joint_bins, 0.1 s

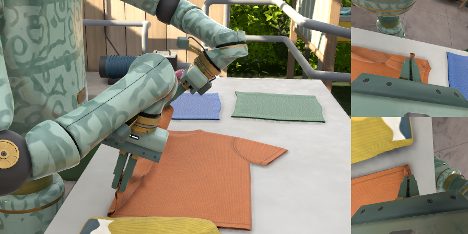R joints 21 33 -42 122 158 165 74, 269 -183 867, -31 -1 -95, -95 1 31, 4. L joints 67 32 -85 90 155 -132 108, 315 157 922, -74 0 -68, 2 100 -2, 3. Torso joints 374. Base. Camera 448 -958 1269, -9 94 -33, 100 10 0

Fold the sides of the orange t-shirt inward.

129 125 128 120 130 127 125 12 127 121 125 111 133 123 121 3 128 128 128 128
